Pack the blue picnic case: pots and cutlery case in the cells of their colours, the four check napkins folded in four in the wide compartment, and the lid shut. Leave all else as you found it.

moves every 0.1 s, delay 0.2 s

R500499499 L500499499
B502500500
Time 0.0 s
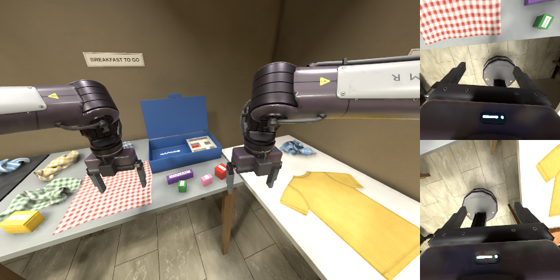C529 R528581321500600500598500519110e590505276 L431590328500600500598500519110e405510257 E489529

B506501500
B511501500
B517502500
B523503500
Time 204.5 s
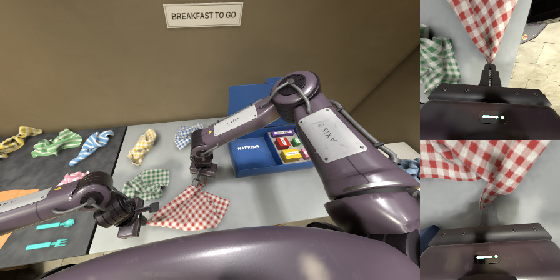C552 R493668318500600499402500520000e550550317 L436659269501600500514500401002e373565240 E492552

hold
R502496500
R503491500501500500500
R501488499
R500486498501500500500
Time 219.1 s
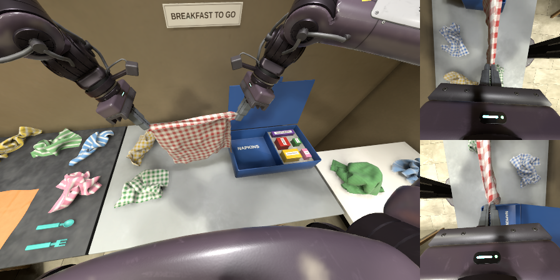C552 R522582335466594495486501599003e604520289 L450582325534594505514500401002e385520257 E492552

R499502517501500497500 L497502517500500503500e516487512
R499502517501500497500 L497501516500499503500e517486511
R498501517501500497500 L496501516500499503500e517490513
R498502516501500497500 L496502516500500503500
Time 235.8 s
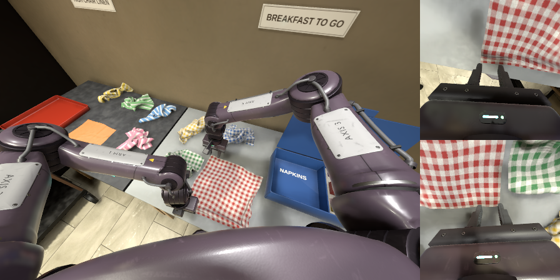C553 R506663347500600500407500536036e559551316 L475663281500600499597500478036e408565289 E492552

R501499499500500500497 Le500500500
L500499498500500500497
L500499499500500500496
L500499500500500500509
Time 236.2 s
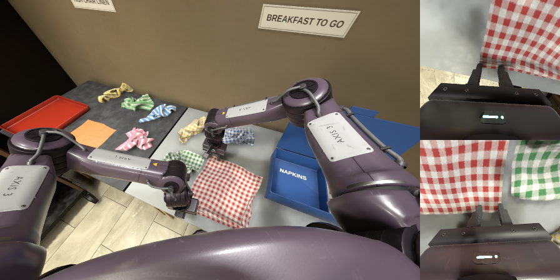C553 R505668347500600501406500535036e558554316 L475668281500600500598500480036e409567289 E492552

hold
hold
hold
R500499499501500500503
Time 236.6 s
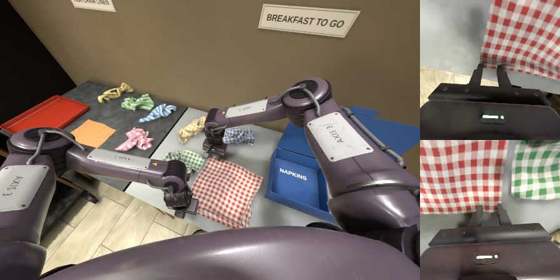C553 R505668347500600500406500535033e558554316 L475668281500600500598499480032e409567289 E492552

hold
hold
hold
R500500499 L500500499
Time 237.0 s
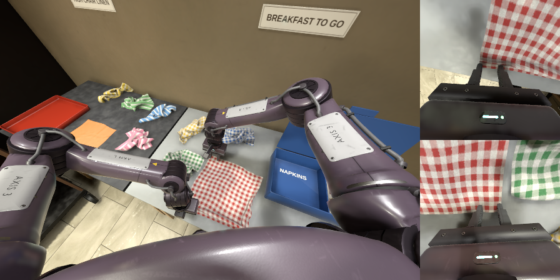C553 R505668347500600501406500535033e558554316 L475668281500600500598499480035e409567289 E492552

R500501499500500501497 L500502499
R501502499 L500503499
R501502499500500500500 L500503498
R501503499500500500490
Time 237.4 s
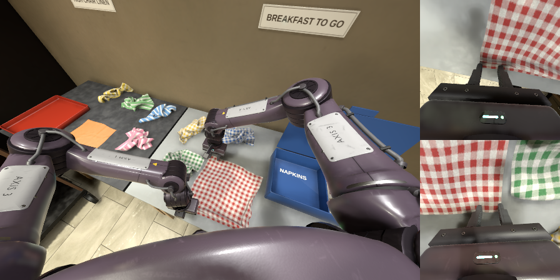C553 R505668347500600501406499535036e558554316 L475668281500600500598499480035e409567289 E492552

R500503499500500500500
R500503499500500500509
hold
hold
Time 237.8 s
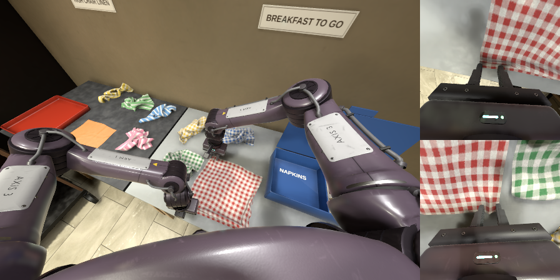C552 R505668347500600501406500535026e558554317 L475668282500600500598500480035e409567289 E492552

hold
hold
hold
R501503498500500500497 L500503499499500500497
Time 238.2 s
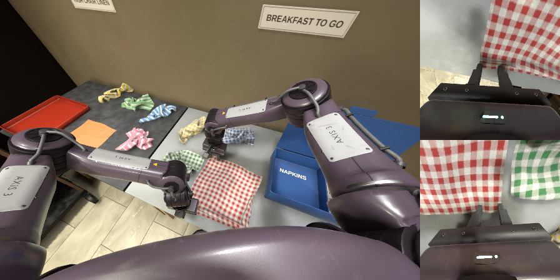C552 R505668347500600501406500535035e558554317 L475668282500600500598500480035e409567289 E492552

hold
L500502499500500500500
hold
R501503498500500500497
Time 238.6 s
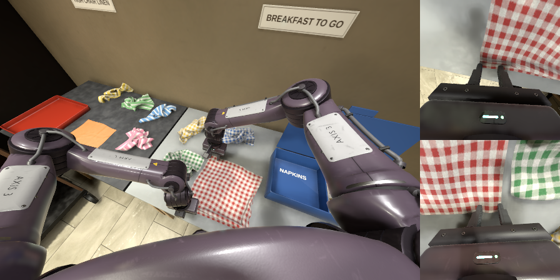C552 R505668347500600501406500535035e557554317 L475668282500600500598500480035e409567290 E492552

L500503498500500500497
R500503499500500500497
L500503499499500500497
R500503498500500500497
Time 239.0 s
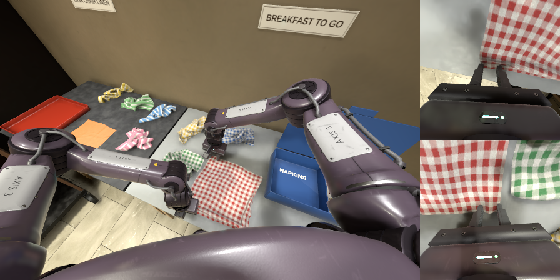C552 R505668347500600501407500535028e557554317 L475668282500600500598500480030e409567290 E492552

L500503499500500500497
R501503498500500501497
L500503499500500500497
R501504498500500500497
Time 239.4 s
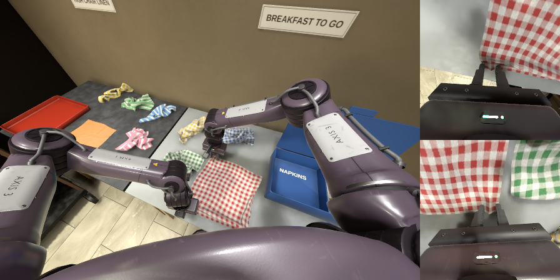C552 R505668347500600501407500536023e557554317 L475668282500600500598500480025e409567290 E492552

L500502499499500500497
R500503498500500500497
L499502499500500500497
R500503499500500500497 L500503499
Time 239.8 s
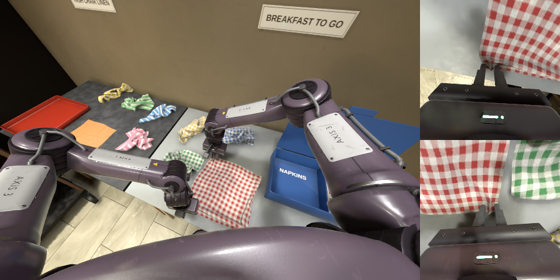C552 R505668347500600501407500536017e558554317 L475668282500600500598500480019e409567290 E492552

L500503499500500500497
R500503498500500500497
L499502499499500500497
R500504498500499500497
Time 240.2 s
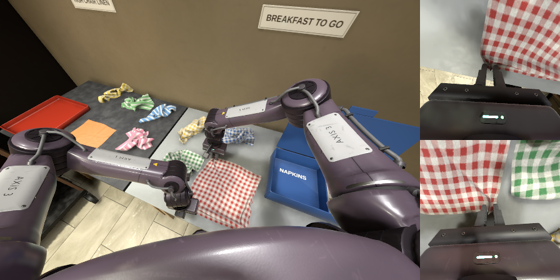C552 R505668347500600501407500536012e557554317 L475668282500600500598500480014e409567290 E492552

L500503499500500500497
R501503498500500500497
L500503499500500500497
hold
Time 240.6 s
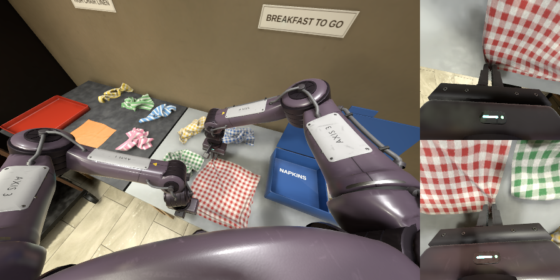C552 R505668347500600501406500535003e557554317 L475668282501600500598499480007e409567289 E492552

R500504498
R500504498500500500497 L500502499
hold
hold
